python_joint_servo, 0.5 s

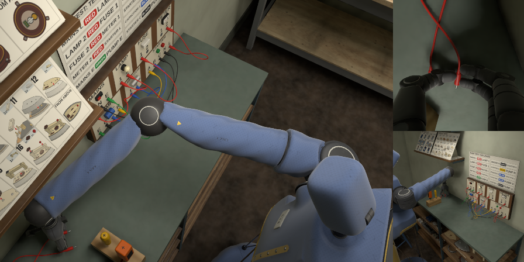R joints 97 -6 -118 65 -66 18 -152, 857 198 16, 1 1 -100, 72 -70 0, 5, tips 0 -15 159, 15 12 160, -15 13 160. Torso joints 683. Base. Camera 353 367 1489, 12 -47 -87, -92 -37 7
arm.servo_j([1.700, -0.101, -2.054, 1.141, -1.152, 0.310, -2.659])
arm.gripper.move(0.005)
arm.move_thumb(0.000, -0.015, 0.159)
arm.move_index(0.015, 0.012, 0.160)
arm.move_middle(-0.015, 0.013, 0.160)
torso.move(0.683)
base.move(0.000, 0.000, 0.000)

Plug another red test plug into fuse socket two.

arm.servo_j([1.714, -0.098, -2.047, 1.147, -1.162, 0.321, -2.658])
arm.gripper.move(0.000)
arm.move_thumb(0.000, -0.013, 0.157)
arm.move_index(0.015, 0.009, 0.159)
arm.move_middle(-0.015, 0.010, 0.159)
